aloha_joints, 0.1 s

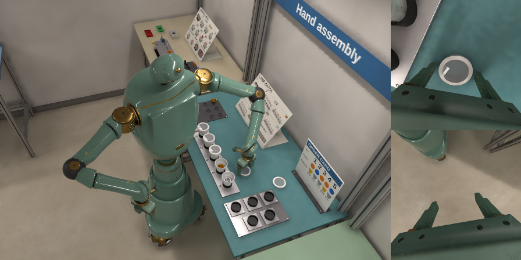R joints 82 77 -104 122 -130 84 -83, 330 -357 154, -1 0 -100, 96 30 -1, 85. L joints 75 49 -117 96 87 -61 75, 394 288 20, 1 0 -100, -2 100 0, 91. Torso joints 461. Base. Camera 1042 -657 1547, -52 44 -73, 64 77 2
[1.311, 0.848, -2.043, 1.674, 1.510, -1.064, 1.308, 0.83, 1.423, 1.342, -1.816, 2.130, -2.265, 1.468, -1.457, 0.77, 0.461, 0.000, 0.000, 0.000]

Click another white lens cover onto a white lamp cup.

[1.310, 0.847, -2.043, 1.671, 1.512, -1.063, 1.307, 0.63, 1.423, 1.342, -1.816, 2.129, -2.265, 1.468, -1.457, 0.77, 0.461, 0.000, 0.000, 0.000]
